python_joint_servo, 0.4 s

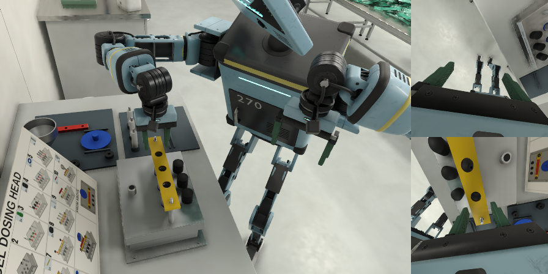R joints 119 49 -83 120 96 -96 23, 432 -203 986, 1 1 -100, 74 -67 0, 49. L joints 142 45 -82 122 120 -102 82, 361 175 1122, -1 0 -100, 0 -100 0, 110. Torso joints 407. Base. Camera 964 227 1612, -67 -34 -65, -51 85 8
right.servo_j([2.079, 0.856, -1.447, 2.086, 1.673, -1.680, 0.405])
right.gripper.move(0.049)
left.servo_j([2.474, 0.783, -1.422, 2.128, 2.097, -1.781, 1.427])
left.gripper.move(0.110)
torso.move(0.407)
base.move(0.000, 0.000, 0.000)

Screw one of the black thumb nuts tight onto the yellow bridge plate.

right.servo_j([2.106, 1.041, -1.409, 2.075, 1.709, -1.739, -0.014])
right.gripper.move(0.046)
left.servo_j([2.470, 0.785, -1.424, 2.130, 2.094, -1.779, 1.425])
torso.move(0.408)
